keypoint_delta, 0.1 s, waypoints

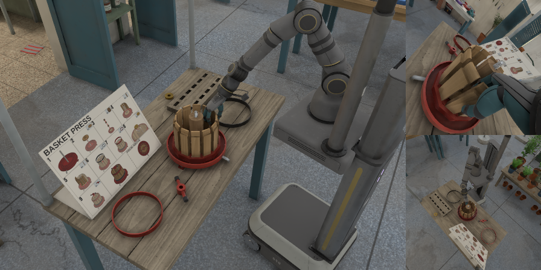R 40 978 1077, -1 100 0, -88 -1 -47, 26, tips 12 20 105, 18 59 105, 4 59 105. Base. Camera 1108, 0 70 71, 100 0 0

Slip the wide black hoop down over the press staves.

R500499500505500502497500497t500499500i500500500m500499500 B500500500
